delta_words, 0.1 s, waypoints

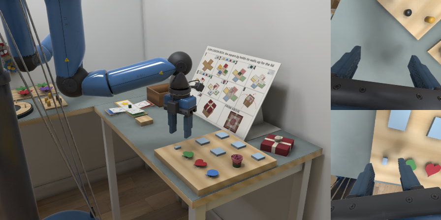R 35 448 928, 0 100 1, 79 1 -62, 48. L -471 405 1520, 0 100 0, -86 0 51, 94. Base. Camera 533, -1 37 93, 100 3 0

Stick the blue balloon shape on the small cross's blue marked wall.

R right 72 down 2 near 141 tipnear 1 cw 20 L right 1 tipaway 0 B500500500
